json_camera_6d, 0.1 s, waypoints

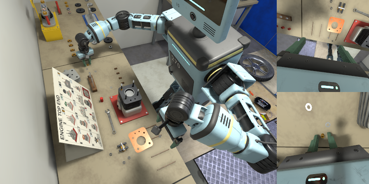R -383 -214 1233, -8 60 80, -79 46 -42, 30. L 113 166 674, -9 59 80, -40 -76 51, 110. Base. Camera 920, 8 -59 -81
{"right": {"position": [-0.383, -0.214, 1.233], "rotation": [0.614, 0.662, -0.431, -0.785, 0.455, -0.419], "gripper": 0.030}, "left": {"position": [0.113, 0.166, 0.674], "rotation": [-0.913, 0.277, -0.300, -0.399, -0.760, 0.512], "gripper": 0.110}, "base": [0.000, 0.000, 0.000]}

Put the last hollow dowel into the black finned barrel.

{"right": {"position": [-0.383, -0.213, 1.234], "rotation": [0.617, 0.661, -0.426, -0.782, 0.456, -0.424], "gripper": 0.000}, "left": {"position": [0.113, 0.166, 0.674], "rotation": [-0.914, 0.277, -0.296, -0.396, -0.768, 0.504], "gripper": 0.110}, "base": [0.000, 0.000, 0.001]}
